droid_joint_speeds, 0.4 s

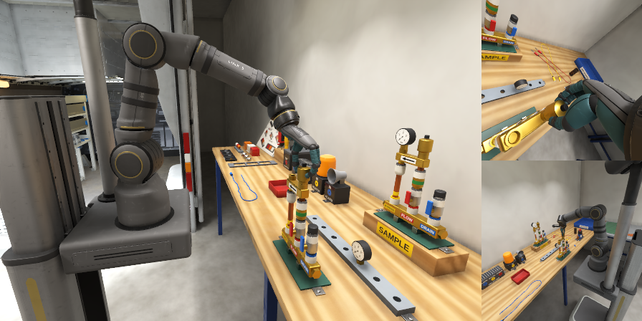R joints 13 3 11 111 -41 55 85, 459 -106 260, 0 1 -100, 40 -91 -1, 25, tips 12 21 105, 21 58 106, 5 58 105. Torso joints 586. Base. Camera 188 -637 447, 20 94 -27, 98 -21 -1

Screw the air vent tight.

[-0.19, 0.79, -0.15, -1.05, 0.38, 1.35, 1.40, 0.88, 0.003, -0.001, -0.002, -0.001, -0.003, -0.003, 0.000, 0.000, 0.000, 0.000, 0.000, 0.000, 0.000]
